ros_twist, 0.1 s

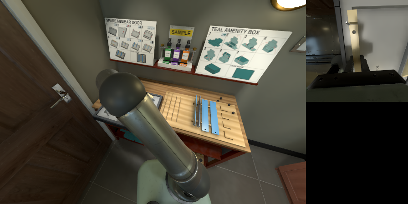R 451 351 127, 0 0 -100, 95 -31 0, 19. Base. Camera 10 146 697, 65 -4 -75, -6 -100 0

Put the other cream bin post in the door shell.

twist: {linear: {x: -0.006, y: 0.074, z: -0.002}, angular: {x: 0.00, y: 0.00, z: -0.13}}
gripper: {position: 0.000}
cmd_vel: {linear: {x: 0.000, y: 0.000}, angular: {z: 0.00}}
